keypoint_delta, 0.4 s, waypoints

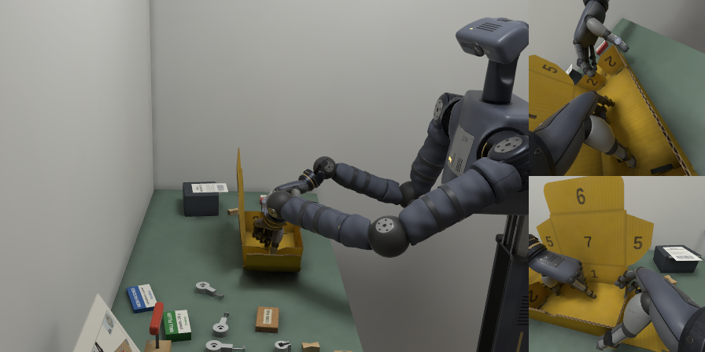R 81 765 1698, -18 73 -66, -98 -16 8, 94, tips 15 -19 118, 21 90 126, 9 90 125, -14 94 121, -28 91 108. L 47 815 1561, -12 99 0, 10 1 -99, 72, tips 15 13 123, 15 -105 124, 6 -44 74, -10 -40 66, -21 -39 60. Base. Camera 1678, 1 35 94, 100 -4 0

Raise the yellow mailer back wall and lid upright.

R500506500498498502507502501t500502501i499499500m495503501r502496500l500499500 L498525498503499514506501484t508479505i504513504m500500500r500500500l500500500 B500500500
